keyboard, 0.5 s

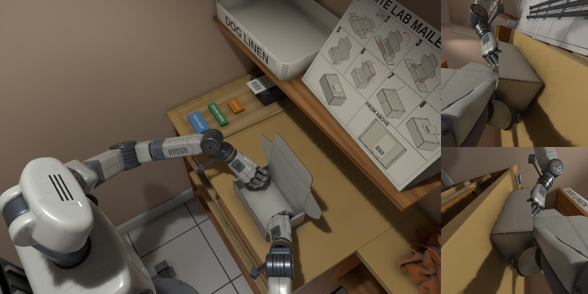R 135 1072 436, 53 75 39, -41 -18 90, 6, tips 12 36 123, 21 56 124, 4 59 124, -13 61 122, -28 63 110. L 47 1071 621, 56 80 21, -46 10 88, 18, tips 15 -30 125, 21 -63 125, 4 -63 125, -13 -63 122, -28 -64 109. Base. Camera 1894, -6 81 58, 100 8 0

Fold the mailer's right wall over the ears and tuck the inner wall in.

R> d1 r14 w2 k2 l1 x5 thumb 0 1 0 index 0 -2 0 middle 0 -1 0 L> a4 w3 q2 l5 x8 thumb 0 4 0 index 0 8 0 middle 0 7 0 ring 0 8 0 little 1 8 0
